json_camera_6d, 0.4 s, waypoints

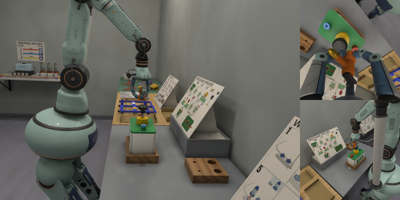R -47 -18 1146, -5 97 24, -31 -25 92, 26, tips 0 -20 145, 14 9 144, -23 14 145. Base. Camera 1278, 5 -97 -22
{"arm": {"position": [-0.047, -0.018, 1.146], "rotation": [-0.950, 0.029, -0.312, -0.310, -0.246, 0.919], "gripper": 0.026, "thumb": [0.000, -0.020, 0.145], "index": [0.014, 0.009, 0.144], "middle": [-0.023, 0.014, 0.145]}, "base": [0.000, 0.000, 0.000]}

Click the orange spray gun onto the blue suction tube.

{"arm": {"position": [-0.030, 0.026, 1.064], "rotation": [-0.847, 0.085, -0.524, -0.529, -0.216, 0.821], "gripper": 0.012, "thumb": [0.000, 0.006, 0.129], "index": [-0.015, -0.009, 0.122], "middle": [0.011, -0.007, 0.122]}, "base": [0.000, 0.000, 0.000]}
